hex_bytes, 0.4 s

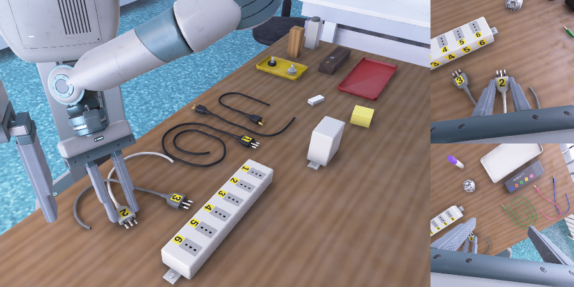R -260 339 283, 0 100 0, -97 0 -26, 128. L -175 560 495, 29 87 -39, -80 0 -60, 33. Camera 584, 1 62 78, 100 -1 0

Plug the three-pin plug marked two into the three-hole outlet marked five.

8008008008008008000008267F77F38298137E6D2A
